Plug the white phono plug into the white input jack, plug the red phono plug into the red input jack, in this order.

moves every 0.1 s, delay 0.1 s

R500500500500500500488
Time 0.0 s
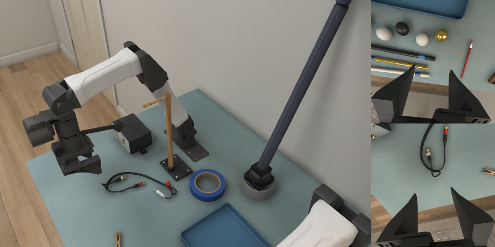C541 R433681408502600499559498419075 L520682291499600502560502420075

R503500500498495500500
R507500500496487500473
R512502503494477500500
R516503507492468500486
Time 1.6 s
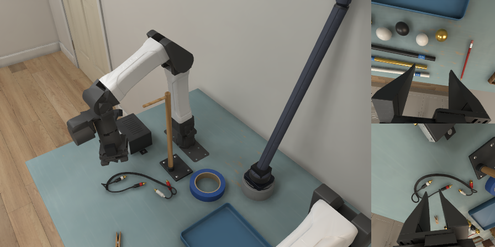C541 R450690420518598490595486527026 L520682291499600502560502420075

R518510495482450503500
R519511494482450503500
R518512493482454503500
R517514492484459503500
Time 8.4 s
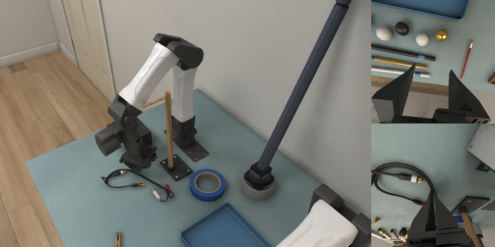C541 R460707421528595488544498590004 L520682291499600502560502420075

hold
hold
hold
hold
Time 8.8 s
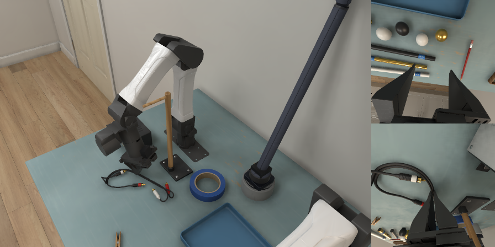C541 R460707421528595488544498590004 L520682291499600502560502420075

R497507499500499502500
R492501493498505502500
R486495488496514502500
R479492485496524502500
R474491484496532502500
R469493483495539502500
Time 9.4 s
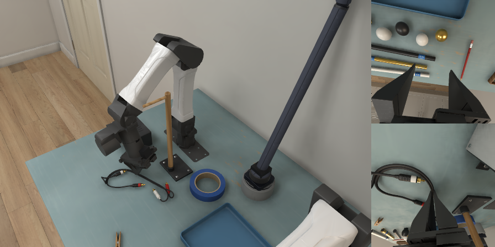C541 R460707421527595487549498587003 L520682291499600502560502420075

R468497486496544502500
R468500489498547502500
R467501490499549503500
R467499489499551503500
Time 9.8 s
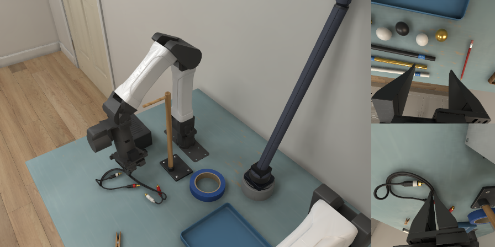C541 R452706418518596477578501562004 L520682291499600502560502420075

R466498487498552504500
R467496485498552505500
R471497483498551504500
R474497482498551504500
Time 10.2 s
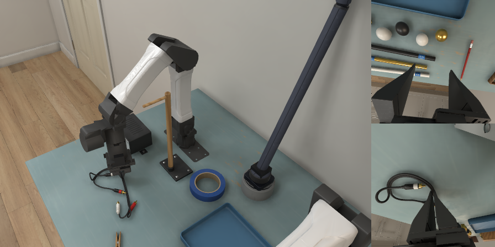C541 R447706416508596472595501530004 L520682291499600502560502420075

R476497482498552504500
R476498483497552504500
R478498483497552503500
R479498484497552503500
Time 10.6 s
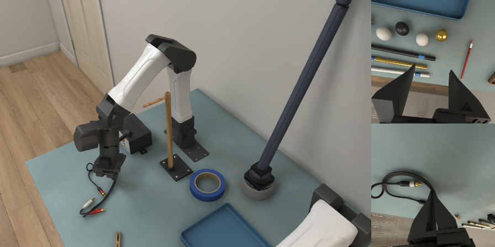C541 R443705413494596471599503487003 L520682291499600502560502420075

R481497484497552503500
R484497485497552504500
R488497487498552504500
R495499492500552502500
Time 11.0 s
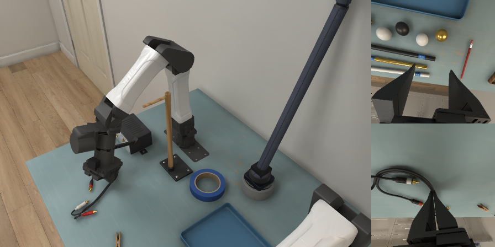C541 R440705410482595476585502447004 L520682291499600502560502420075

R501500497502552500500
R502501499502551500500
R502500499502550500500
R501500499502546501500
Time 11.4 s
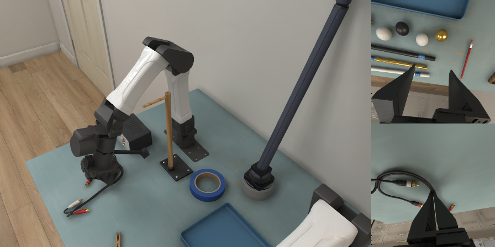C541 R441705408473595486551502414004 L520682291499600502560502420075

R500500499502540501500
R499500499502530501500
hold
hold
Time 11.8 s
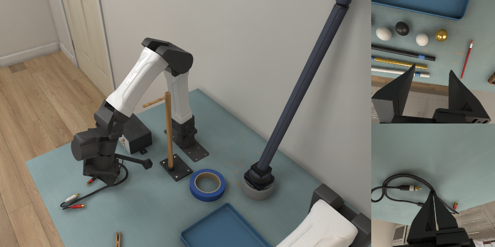C541 R441705408470595495523502403004 L520682291499600502560502420075

hold
hold
hold
hold
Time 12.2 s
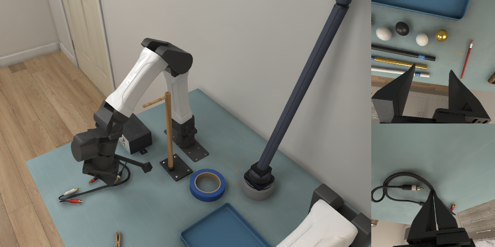C541 R441705408469595498514502401003 L520682291499600502560502420075

hold
hold
hold
hold
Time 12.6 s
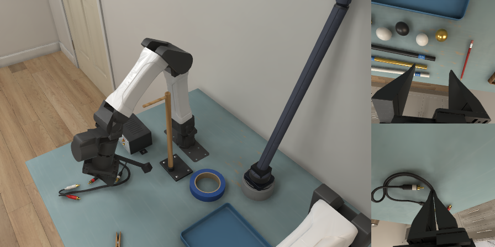C541 R441705408469595498514502401003 L520682291499600502560502420075

hold
hold
hold
hold
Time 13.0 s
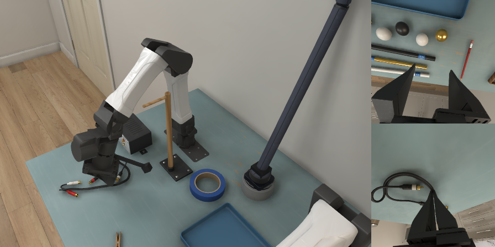C541 R441705408469595498514502401004 L520682291499600502560502420075

hold
hold
hold
hold
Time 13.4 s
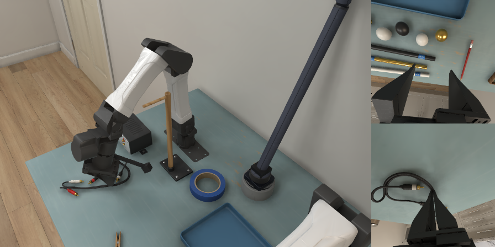C541 R441705408469595498514502401004 L520682291499600502560502420075

hold
hold
hold
hold
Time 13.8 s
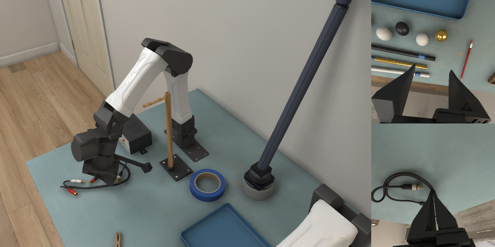C541 R441705408469595498514502401004 L520682291499600502560502420075

hold
hold
hold
hold
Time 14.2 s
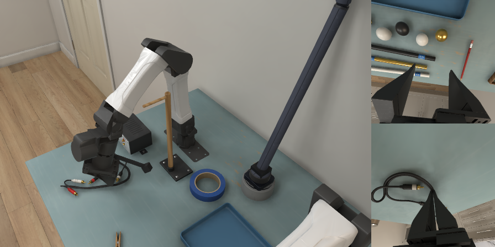C541 R441705408469595498514502401004 L520682291499600502560502420075

hold
hold
R499500500502502500516
hold
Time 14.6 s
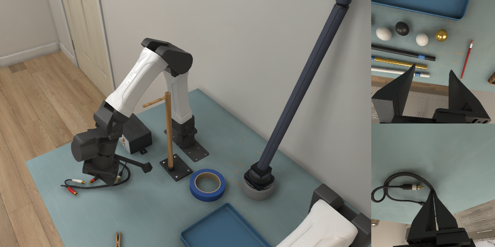C541 R441705408469595498514503401004 L520682291499600502560502420075

hold
hold
hold
R498492499500502500500
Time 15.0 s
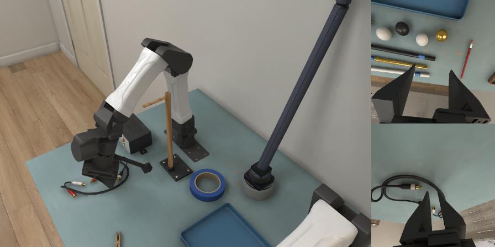C541 R441705408469595498513502401020 L520682291499600502560502420075

R497481497498502499500
R492477496498504496500
R484477495499507492500
R472481496499511486500
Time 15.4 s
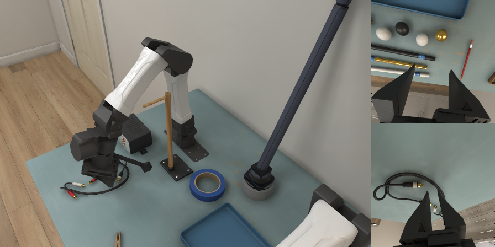C541 R440702407470595498512502401020 L520682291499600502560502420075

R461490501501515479500
R457499509501519472500
R457502515500521468500
R465505519499521468500
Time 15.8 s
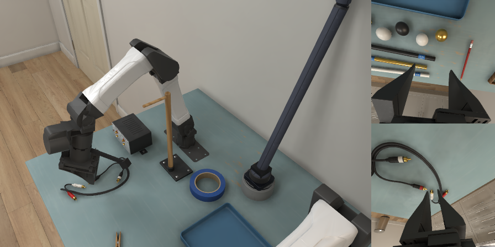C541 R424697406481598500498499400020 L520682291499600502560502420075

R476508520498519470500
R488512516498514476500
R495515509497509483500
R500513502497506489500
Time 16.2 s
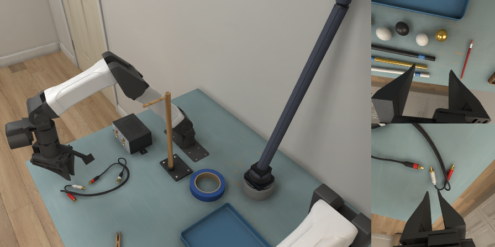C541 R410699410498600499482499402020 L520682291499600502560502420075

hold
hold
hold
hold
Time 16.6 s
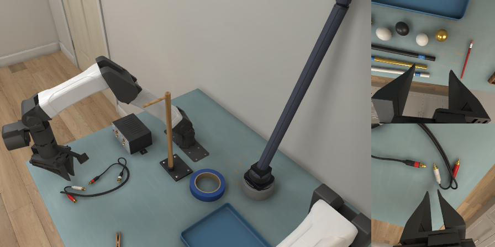C541 R410701412505600498478499402020 L520682291499600502560502420075

hold
hold
hold
hold
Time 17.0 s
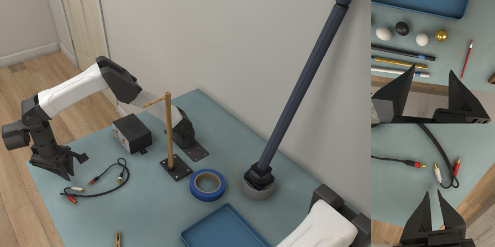C541 R410701412505600497478499402020 L520682291499600502560502420075

hold
hold
hold
hold
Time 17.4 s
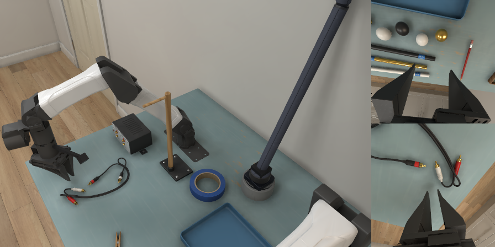C541 R410701412505600497478499402020 L520682291499600502560502420075

hold
hold
hold
hold
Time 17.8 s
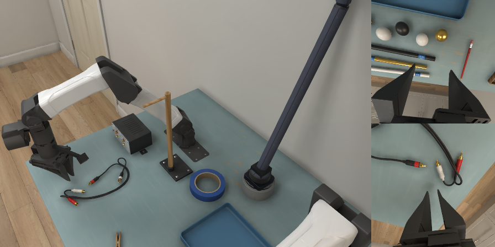C541 R410701412505600497478499402020 L520682291499600502560502420075

hold
hold
hold
hold
